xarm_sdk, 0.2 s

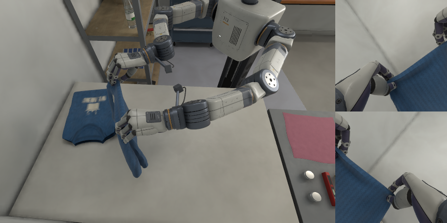R 805 1 1186, 69 -16 -70, 69 -12 71, 2, tips 14 38 124, 22 54 126, 10 56 127, -13 47 121, -28 49 109. L 876 194 1186, 61 -37 -70, -62 33 -71, 1, tips 19 -40 125, 22 -57 127, 5 -55 126, -11 -43 120, -28 -49 110. Base. Camera 904 462 1641, -32 -44 -84, -79 62 -2
right.set_servo_cartesian([804.9, 0.5, 1185.9, 134.8, 1.4, 78.5])
right.set_gripper_position(16)
right.move_thumb(13.9, 37.8, 124.1)
right.move_index(21.8, 53.8, 126.5)
right.move_middle(9.8, 55.6, 127.2)
right.move_ring(-12.7, 47.0, 121.4)
right.move_little(-27.6, 48.8, 109.1)
left.set_servo_cartesian([875.9, 193.9, 1185.8, -134.8, -1.5, -119.8])
left.set_gripper_position(12)
left.move_thumb(18.9, -39.9, 124.8)
left.move_index(21.9, -57.0, 127.0)
left.move_middle(5.3, -55.4, 126.2)
left.move_ring(-11.3, -43.1, 119.6)
left.move_little(-28.1, -49.2, 109.5)
base.move(0.0, 0.0, 0.0)

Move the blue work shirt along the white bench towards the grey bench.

right.set_servo_cartesian([799.1, 2.4, 1177.9, 134.7, 1.3, 78.5])
right.set_gripper_position(0)
right.move_thumb(20.7, 77.0, 102.2)
right.move_index(18.6, 28.3, 113.7)
right.move_middle(5.3, 39.5, 119.0)
right.move_ring(-12.5, 46.7, 122.1)
left.set_servo_cartesian([871.0, 195.3, 1177.8, -134.7, -1.4, -119.8])
left.set_gripper_position(0)
left.move_thumb(20.6, -80.6, 101.6)
left.move_index(18.7, -29.7, 113.8)
left.move_middle(5.2, -41.7, 118.7)
left.move_ring(-11.9, -43.4, 119.6)
left.move_little(-28.0, -49.2, 109.5)
base.move(0.1, -0.1, 0.0)
